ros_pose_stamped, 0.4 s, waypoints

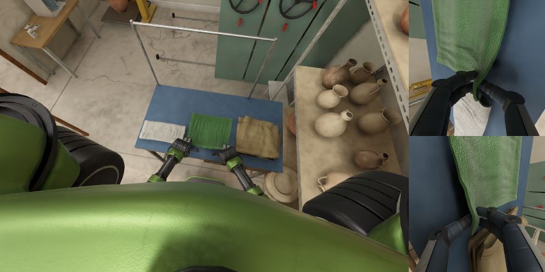R 383 -82 838, 68 0 -74, 74 -1 68, 0, tips 0 -8 142, 12 6 144, -12 7 144. L 389 163 837, 68 0 -73, -73 0 -68, 0, tips 0 6 141, 12 -7 144, -12 -6 144. Base. Camera 86 9 1800, 35 6 -93, 16 -99 0
right_pose: {position: {x: 0.3834, y: -0.0821, z: 0.8379}, orientation: {x: 0.660, y: 0.657, z: 0.258, w: 0.255}}
right_gripper: {position: 0.0000}
right_thumb: {thumb_x: 0.0000, thumb_y: -0.0077, thumb_z: 0.1422}
right_index: {index_x: 0.0115, index_y: 0.0057, index_z: 0.1439}
right_middle: {middle_x: -0.0115, middle_y: 0.0071, middle_z: 0.1440}
left_pose: {position: {x: 0.3891, y: 0.1625, z: 0.8374}, orientation: {x: -0.659, y: 0.658, z: -0.257, w: 0.259}}
left_gripper: {position: 0.0000}
left_thumb: {thumb_x: 0.0000, thumb_y: 0.0056, thumb_z: 0.1412}
left_index: {index_x: 0.0115, index_y: -0.0068, index_z: 0.1442}
left_middle: {middle_x: -0.0115, middle_y: -0.0063, middle_z: 0.1437}
base: {forward: 0.0000, left: 0.0000, turn_left: 0.000}

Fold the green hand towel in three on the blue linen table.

right_pose: {position: {x: 0.3820, y: -0.0823, z: 0.8374}, orientation: {x: 0.663, y: 0.661, z: 0.248, w: 0.248}}
right_gripper: {position: 0.0042}
right_thumb: {thumb_x: 0.0000, thumb_y: -0.0148, thumb_z: 0.1442}
right_index: {index_x: 0.0115, index_y: 0.0148, index_z: 0.1459}
right_middle: {middle_x: -0.0115, middle_y: 0.0141, middle_z: 0.1460}
left_pose: {position: {x: 0.3875, y: 0.1623, z: 0.8376}, orientation: {x: -0.664, y: 0.662, z: -0.247, w: 0.245}}
left_gripper: {position: 0.0042}
left_thumb: {thumb_x: 0.0000, thumb_y: 0.0147, thumb_z: 0.1443}
left_index: {index_x: 0.0115, index_y: -0.0139, index_z: 0.1463}
left_middle: {middle_x: -0.0115, middle_y: -0.0144, middle_z: 0.1459}
